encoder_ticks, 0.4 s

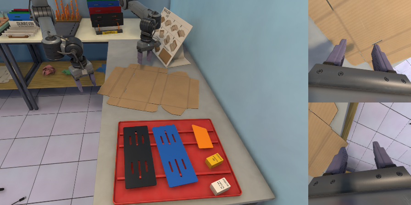R joints -7 0 13 94 -77 -83 -116, 333 -231 84, 0 9 -100, 0 -100 -9, 60. L joints -12 4 -3 99 -69 -81 -108, 305 159 86, 0 -9 -100, 0 -100 9, 60. Torso joints 619. Base. Camera 1108 -504 657, -54 52 -66, 66 75 5
1966,2053,2196,3118,1167,1106,732,60,1911,2089,2018,3179,1268,1123,817,60,619,0,0,2048

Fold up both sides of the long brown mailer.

1965,2053,2196,3119,1168,1107,732,60,1911,2090,2017,3179,1268,1122,817,60,619,31,-43,2210
